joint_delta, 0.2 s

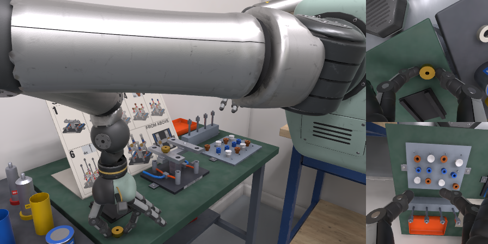R joints 132 50 -132 119 -71 18 55, 463 -293 177, 1 0 -100, -14 99 0, 42, tips 0 -32 145, 23 102 130, 0 29 146, -23 102 130. L joints 104 62 -126 123 -66 -7 28, 405 315 19, 1 0 -100, 50 87 0, 23, tips 0 22 145, 23 -101 130, 0 -19 147, -23 -100 132. Torso joints 761. Base. Camera -47 613 463, 62 -71 -33, -75 -66 2

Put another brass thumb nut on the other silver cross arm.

R500500500500500500500501t500500500i500502499m500500500r500502499 L500500500500500500500484t500492497i500505504m500512495r500506505 B500500500
